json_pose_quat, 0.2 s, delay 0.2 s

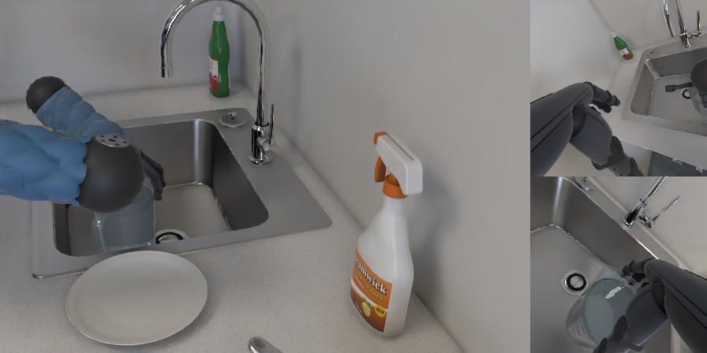R 478 -309 195, -4 3 -100, 73 -68 -5, 96, tips 17 -12 121, 30 114 118, 6 115 121, -18 109 120. L 360 -67 480, 0 0 -100, -100 0 0, 96, tips 17 13 122, 29 -106 123, 6 -107 125, -18 -107 121. Camera -241 -935 772, 78 36 -51, 44 -90 3
{"right": {"position": [0.478, -0.309, 0.195], "rotation": [0.024, -0.916, -0.401, 0.013], "gripper": 0.096, "thumb": [0.017, -0.012, 0.121], "index": [0.030, 0.114, 0.118], "middle": [0.006, 0.115, 0.121], "ring": [-0.018, 0.109, 0.120]}, "left": {"position": [0.360, -0.067, 0.480], "rotation": [0.001, 0.708, -0.707, -0.002], "gripper": 0.096, "thumb": [0.017, 0.013, 0.122], "index": [0.029, -0.106, 0.123], "middle": [0.006, -0.107, 0.125], "ring": [-0.018, -0.107, 0.121]}}

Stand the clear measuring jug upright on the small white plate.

{"right": {"position": [0.478, -0.309, 0.201], "rotation": [0.023, -0.916, -0.401, 0.012], "gripper": 0.095, "thumb": [0.018, 0.025, 0.123], "index": [0.029, 0.093, 0.124], "middle": [0.006, 0.096, 0.123], "ring": [-0.018, 0.104, 0.121]}, "left": {"position": [0.360, -0.067, 0.481]}}
